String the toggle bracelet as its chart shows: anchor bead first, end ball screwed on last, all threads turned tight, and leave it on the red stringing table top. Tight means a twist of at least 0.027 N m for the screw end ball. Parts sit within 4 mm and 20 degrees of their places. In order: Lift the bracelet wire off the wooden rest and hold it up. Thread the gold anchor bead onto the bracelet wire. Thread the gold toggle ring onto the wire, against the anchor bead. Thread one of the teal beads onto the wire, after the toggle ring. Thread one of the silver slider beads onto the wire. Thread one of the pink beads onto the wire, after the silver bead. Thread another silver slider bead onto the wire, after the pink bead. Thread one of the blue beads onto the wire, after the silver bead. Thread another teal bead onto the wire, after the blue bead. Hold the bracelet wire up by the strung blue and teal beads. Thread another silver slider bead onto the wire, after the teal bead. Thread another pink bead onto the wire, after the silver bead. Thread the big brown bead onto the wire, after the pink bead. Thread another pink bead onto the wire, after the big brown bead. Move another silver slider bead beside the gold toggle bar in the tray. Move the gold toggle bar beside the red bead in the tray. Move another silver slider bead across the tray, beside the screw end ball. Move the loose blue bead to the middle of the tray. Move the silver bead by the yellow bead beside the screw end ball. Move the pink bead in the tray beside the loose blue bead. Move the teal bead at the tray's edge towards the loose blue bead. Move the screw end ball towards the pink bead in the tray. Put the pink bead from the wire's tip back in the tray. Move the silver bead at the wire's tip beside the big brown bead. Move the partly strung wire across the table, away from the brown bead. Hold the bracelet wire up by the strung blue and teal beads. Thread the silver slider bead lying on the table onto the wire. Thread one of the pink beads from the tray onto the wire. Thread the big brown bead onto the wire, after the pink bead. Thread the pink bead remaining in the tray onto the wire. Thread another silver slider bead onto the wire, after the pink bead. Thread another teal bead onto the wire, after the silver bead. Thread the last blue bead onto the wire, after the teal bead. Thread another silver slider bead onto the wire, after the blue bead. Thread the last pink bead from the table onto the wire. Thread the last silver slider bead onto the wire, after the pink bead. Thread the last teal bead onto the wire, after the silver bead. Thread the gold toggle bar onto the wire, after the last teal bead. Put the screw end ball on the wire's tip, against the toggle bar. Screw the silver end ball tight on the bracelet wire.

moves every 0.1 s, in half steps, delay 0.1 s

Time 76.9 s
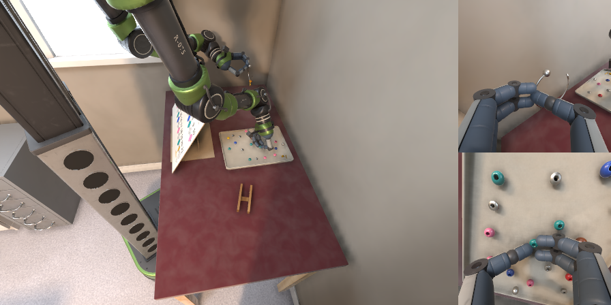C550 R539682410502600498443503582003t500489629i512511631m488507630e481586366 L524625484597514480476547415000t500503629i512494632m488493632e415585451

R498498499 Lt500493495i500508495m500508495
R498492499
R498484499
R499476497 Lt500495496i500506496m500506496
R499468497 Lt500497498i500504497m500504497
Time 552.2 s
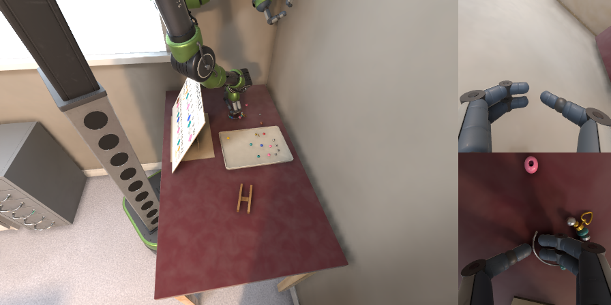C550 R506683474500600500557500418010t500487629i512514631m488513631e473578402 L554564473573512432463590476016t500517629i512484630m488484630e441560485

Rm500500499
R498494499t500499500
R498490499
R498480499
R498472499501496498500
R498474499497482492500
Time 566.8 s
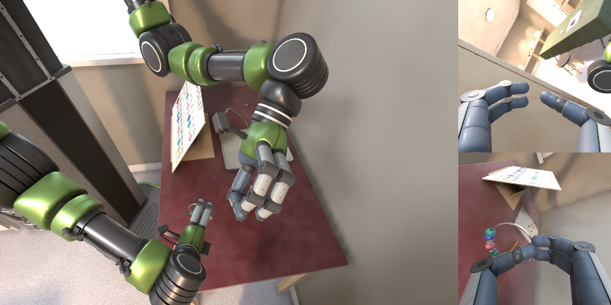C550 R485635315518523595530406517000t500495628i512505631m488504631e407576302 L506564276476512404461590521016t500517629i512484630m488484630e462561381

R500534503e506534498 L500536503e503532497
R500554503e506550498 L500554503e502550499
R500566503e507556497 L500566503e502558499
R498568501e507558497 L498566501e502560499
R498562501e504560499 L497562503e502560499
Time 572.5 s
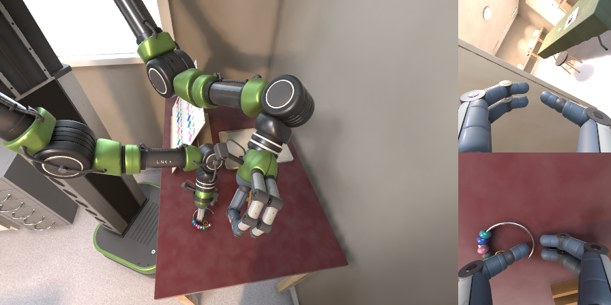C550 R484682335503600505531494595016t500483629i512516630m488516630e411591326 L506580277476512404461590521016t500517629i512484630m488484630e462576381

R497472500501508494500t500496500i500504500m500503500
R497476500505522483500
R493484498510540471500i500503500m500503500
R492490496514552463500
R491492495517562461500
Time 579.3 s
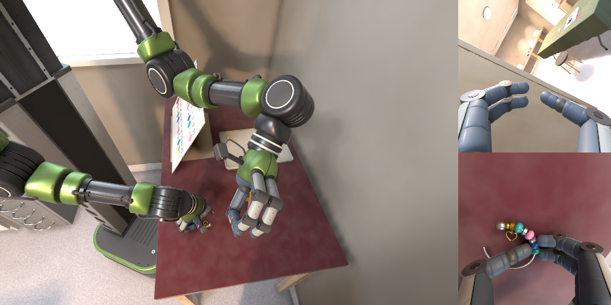C550 R474683321496600497418495443006t500488628i512511630m488511630e380598316 L506580276476512404461590521016t500517629i512484630m488484630e462576381

R498500501
hold
hold
hold
hold
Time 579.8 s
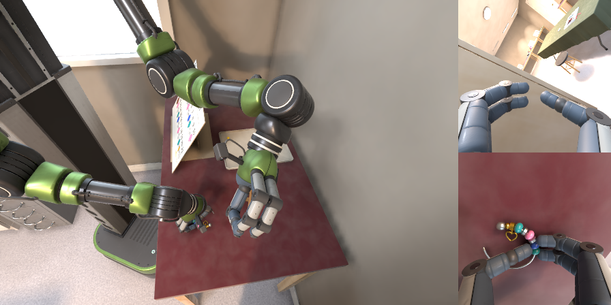C550 R473683321496600497418495443006t500488628i512511630m488511630e380598316 L506580276476512404461590521016t500517629i512484630m488484630e462576381

hold
hold
hold
hold
hold
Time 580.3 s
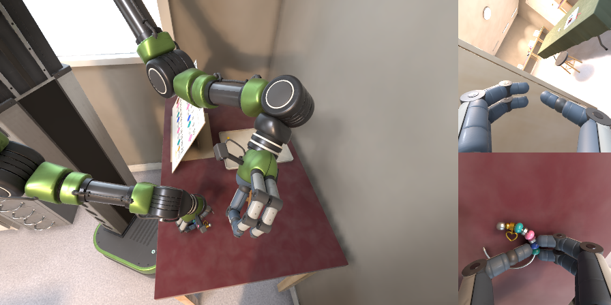C550 R473683321496600497418495443006t500488628i512511630m488511630e380598316 L506580276476512404461590521016t500517629i512484630m488484630e462576381

hold
hold
hold
hold
hold
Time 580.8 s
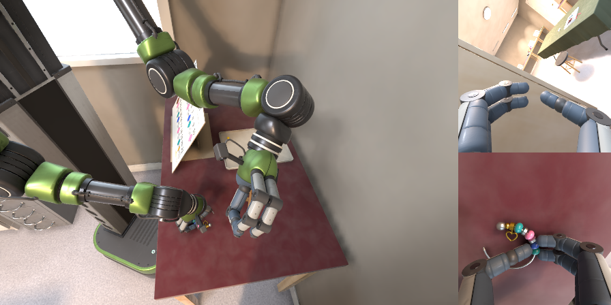C550 R473683321496600497418495443006t500488628i512511630m488511630e380598316 L506580276476512404461590521016t500517629i512484630m488484630e462576381

hold
hold
R500500500500494500500
R502498499500488500500
R503498495500476500500
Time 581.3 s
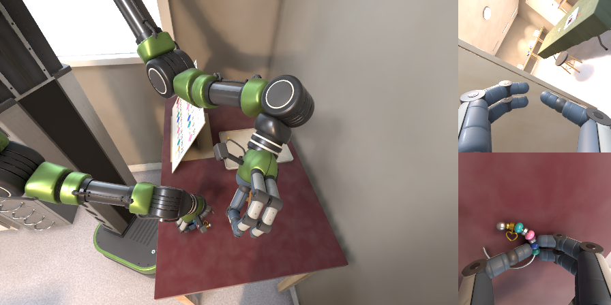C550 R474683321496600497419495442006t500488628i512511630m488511630e380598316 L506580276476512404461590521016t500517629i512484630m488484630e462576381

R507498492500466500500
R510498490500458500500
R510496490502454499500
R511496491502452499500
R511496491502452499500
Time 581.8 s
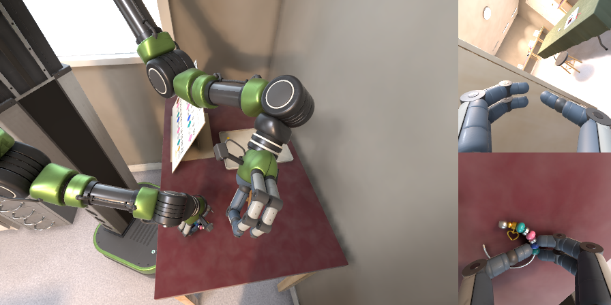C550 R475683319496600496434495425006t500488628i512511630m488511630e383598316 L506580276476512404461590521016t500517629i512484630m488484630e462576381

R512496493500452500500
R512498496500452500500
R515496496500452500500
R512498496500452500500
R513498497500452500500
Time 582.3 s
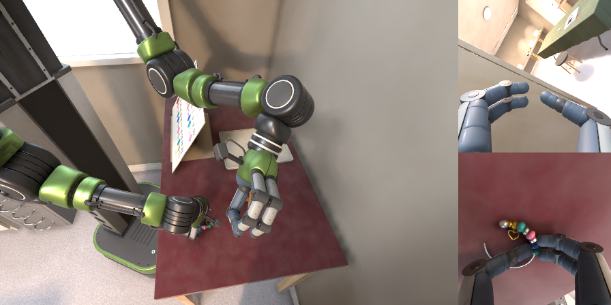C550 R478683318498600495461495408005t500488628i512511630m488511630e390597315 L506580276476512404461590521016t500517629i512484630m488484630e462576381

R512500498500452500500
R513498497500452500500
R512498498500452500500
R513498500500452500500
R514498502500452500500
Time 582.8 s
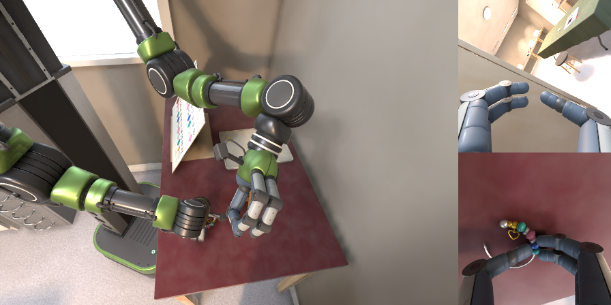C550 R480683317500600495492495400005t500488628i512511630m488511630e398596314 L506580276476512404461590521016t500517629i512484630m488484630e462576381

R515498503500452500500t500503499
R515498503498452501500
R514498504498452501500
R515498506500452500500
R513498507500454500500
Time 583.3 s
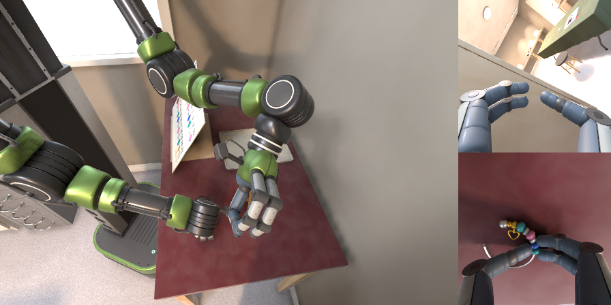C550 R483683317502600495523495403006t500488628i512511630m488511630e406594313 L506580276476512404461590521016t500517629i512484630m488484630e462576381

R513498507502454499500
R511498507502454499500
R511496507502454496500
R507494505504462486500
R503490503510474477500
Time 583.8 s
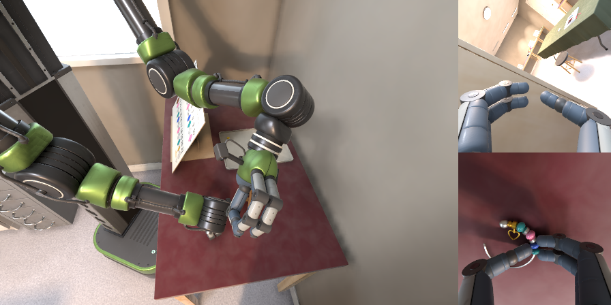C550 R486683318504600497551495414006t500488628i512511630m488511630e413591313 L506580276476512404461590521016t500517629i512484630m488484630e462576381

R497488500517486466500
R496484498520494461500
R495484497520498458500
R492484496519498457500
R492484496521498455500
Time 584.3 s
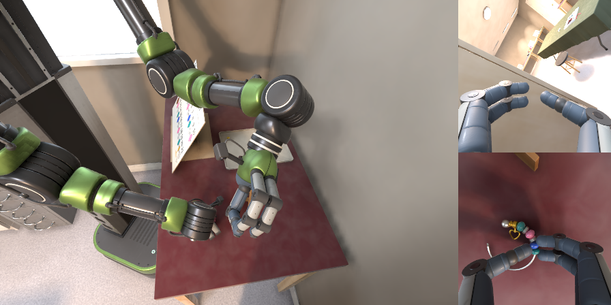C550 R487680318526596508557491418006t500488628i512511630m488511630e404594313 L506580277476512404461590521016t500517629i512484630m488484630e462576381

R490484498521500455500
R491484495522500457500
R489484496522502457500
R488484494522504457500
R487486493521506455500
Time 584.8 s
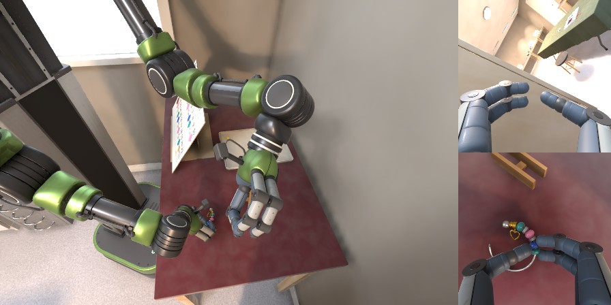C550 R486677318552583521554487417006t500488628i512511630m488511630e390597313 L506580276476512404461590521016t500517629i512484630m488484630e462576381

R487486493519506457500
R484488493519506457500
R482490494519508457500
R484490493519508457500
R482492494519508457500
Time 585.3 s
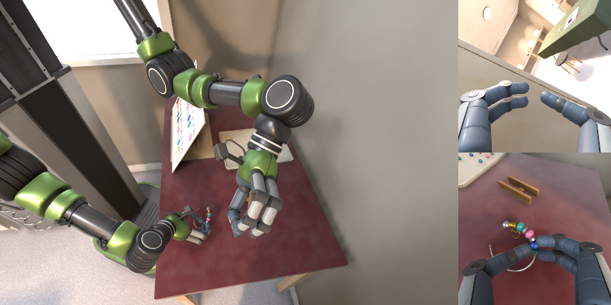C550 R484675316573562528547484413006t500488628i512511630m488511630e381598315 L506580276476512404461590521016t500517629i512484630m488484630e462576381

R484492493519508457500
R481494492519508457500
R481494492518508455500
R481494492518508455500
R482494494515506458500
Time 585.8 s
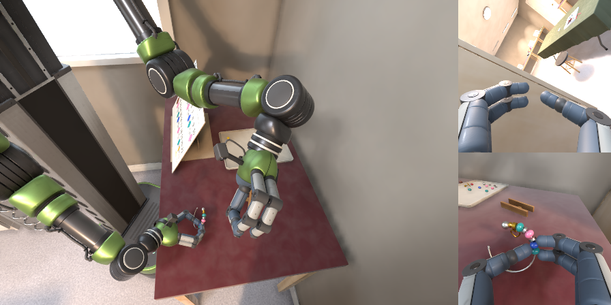C550 R481673315589535530538483409006t500488628i512511630m488511630e378598316 L506580276476512404461590521016t500517629i512484630m488484630e462576381

R486496496511504468500
hold
hold
hold
R497498503
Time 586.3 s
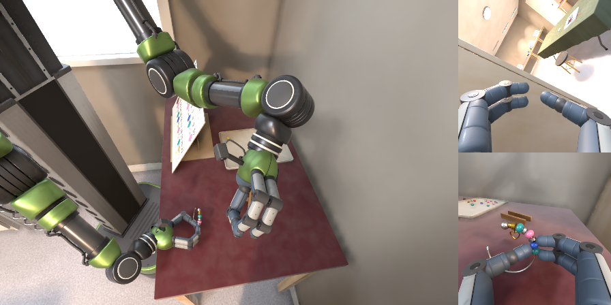C550 R479672314594518530533483407006t500488628i512511630m488511630e382598314 L506580276476512404461590521016t500517629i512484630m488484630e462576381

hold
hold
hold
hold
R494498499504502486500
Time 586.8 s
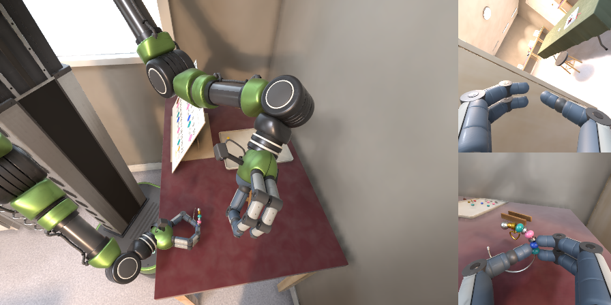C550 R479672314594517530533483407006t500488628i512511630m488511630e382598314 L506580276476512404461590521016t500517629i512484630m488484630e462576381

R489496499510502474500
R488496497510502471500
R489496496508502475500
R493494498
R497492500504502492500
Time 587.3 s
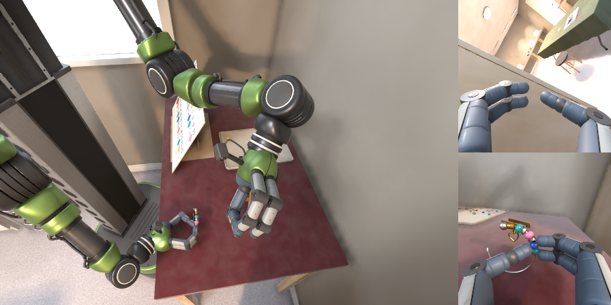C550 R478671313596503529530483406006t500488628i512511630m488511630e387597310 L506580276476512404461590521016t500517629i512484630m488484630e462576381

R502486499
R504484499500500497500
R506482498500500497500
R509482498
R507484497
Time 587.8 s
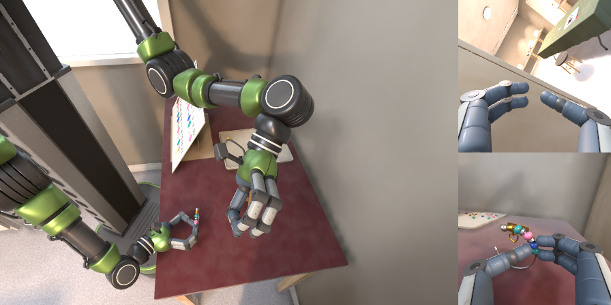C550 R478669313596500529529483406006t500488628i512511630m488511630e387597310 L506580276476512404461590521016t500517629i512484630m488484630e462576381

R506486498
hold
hold
hold
hold
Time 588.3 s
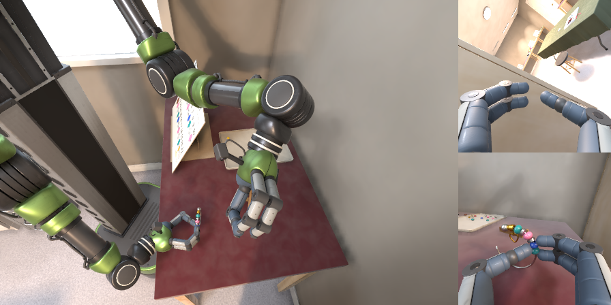C550 R479667312596500529529484406006t500488628i512511630m488511630e386597311 L506580276476512404461590521016t500517629i512484630m488484630e462576381

hold
hold
hold
hold
hold
